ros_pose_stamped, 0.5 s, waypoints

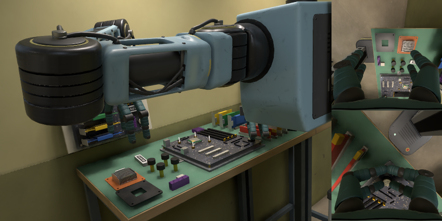R 269 -121 19, 0 0 -100, -71 71 0, 0, tips 19 -6 109, 19 7 109, -19 13 109, -19 -13 109. L 293 331 172, 0 0 -100, 100 0 0, 100, tips 19 58 131, 19 -58 131, -19 -58 131, -19 58 131. Base. Camera -279 592 350, 81 -54 -22, -57 -82 -11
right_pose: {position: {x: 0.2694, y: -0.1209, z: 0.0193}, orientation: {x: -0.383, y: 0.924, z: 0.000, w: 0.002}}
right_gripper: {position: 0.0000}
right_thumb: {thumb_x: 0.0186, thumb_y: -0.0059, thumb_z: 0.1087}
right_index: {index_x: 0.0186, index_y: 0.0070, index_z: 0.1088}
right_middle: {middle_x: -0.0186, middle_y: 0.0126, middle_z: 0.1093}
right_ring: {ring_x: -0.0186, ring_y: -0.0127, ring_z: 0.1095}
left_pose: {position: {x: 0.2927, y: 0.3313, z: 0.1721}, orientation: {x: 0.708, y: 0.706, z: 0.000, w: 0.000}}
left_gripper: {position: 0.0999}
left_thumb: {thumb_x: 0.0186, thumb_y: 0.0582, thumb_z: 0.1313}
left_index: {index_x: 0.0186, index_y: -0.0579, index_z: 0.1313}
left_middle: {middle_x: -0.0186, middle_y: -0.0579, middle_z: 0.1313}
left_ring: {ring_x: -0.0186, ring_y: 0.0578, ring_z: 0.1313}
base: {forward: 0.0000, left: 0.0000, turn_left: 0.000}

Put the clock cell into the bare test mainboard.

right_pose: {position: {x: 0.2692, y: -0.1212, z: 0.0169}, orientation: {x: -0.383, y: 0.924, z: -0.002, w: 0.000}}
right_gripper: {position: 0.0180}
right_thumb: {thumb_x: 0.0186, thumb_y: -0.0177, thumb_z: 0.1083}
right_index: {index_x: 0.0186, index_y: 0.0180, index_z: 0.1085}
right_middle: {middle_x: -0.0186, middle_y: 0.0177, middle_z: 0.1087}
right_ring: {ring_x: -0.0186, ring_y: -0.0179, ring_z: 0.1089}
left_pose: {position: {x: 0.2929, y: 0.3312, z: 0.1722}, orientation: {x: 0.708, y: 0.706, z: 0.000, w: 0.000}}
left_gripper: {position: 0.1002}
left_thumb: {thumb_x: 0.0186, thumb_y: 0.0585, thumb_z: 0.1314}
left_index: {index_x: 0.0186, index_y: -0.0579, index_z: 0.1312}
left_middle: {middle_x: -0.0186, middle_y: -0.0579, middle_z: 0.1312}
left_ring: {ring_x: -0.0186, ring_y: 0.0579, ring_z: 0.1312}
base: {forward: -0.0001, left: 0.0000, turn_left: 0.000}
